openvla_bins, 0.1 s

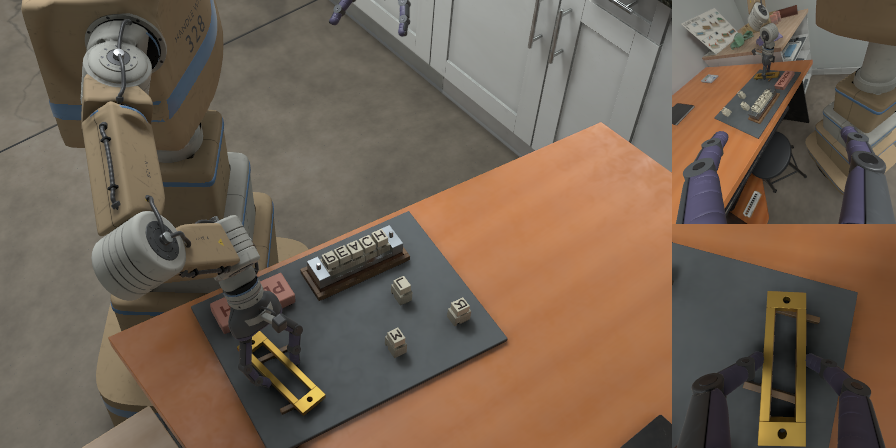R -93 239 1558, 32 82 47, -74 53 -41, 44, tips 0 -30 146, 0 31 147. L 60 -368 1727, -32 94 -7, -82 -24 51, 126, tips 0 75 146, 0 -74 147. Base. Camera 2137, -2 -63 -78

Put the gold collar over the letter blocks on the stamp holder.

129 123 126 128 125 125 57 128 130 127 128 126 127 128 128 128 128 128 128 255 128 128 128 128 128 128 128 128 128
